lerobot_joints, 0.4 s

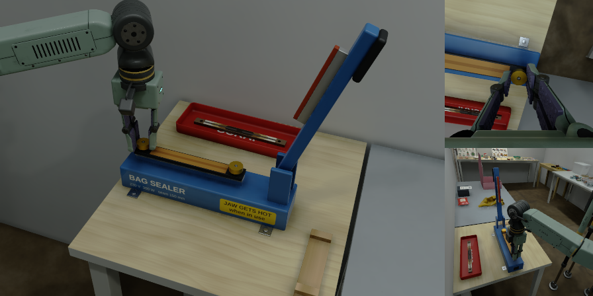R joints -26 95 80 102 83 99 110, 676 -213 106, -1 0 -100, 12 99 0, 26. Torso joints 618. Base. Camera -114 -377 736, 77 0 -63, 3 -100 3
{"j1.pos": -26.0, "j2.pos": 94.8, "j3.pos": 80.0, "j4.pos": 102.1, "j5.pos": 82.8, "j6.pos": 98.6, "j7.pos": 109.6, "grip.pos": 22, "t1.pos": 618.4, "forward.pos": 0.0, "left.pos": 0.0, "turn_left.pos": 0.0}

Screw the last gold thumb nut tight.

{"j1.pos": -25.9, "j2.pos": 95.0, "j3.pos": 80.3, "j4.pos": 101.8, "j5.pos": 82.7, "j6.pos": 98.6, "j7.pos": 159.0, "grip.pos": 14, "t1.pos": 617.8, "forward.pos": -0.1, "left.pos": 0.1, "turn_left.pos": 0.0}
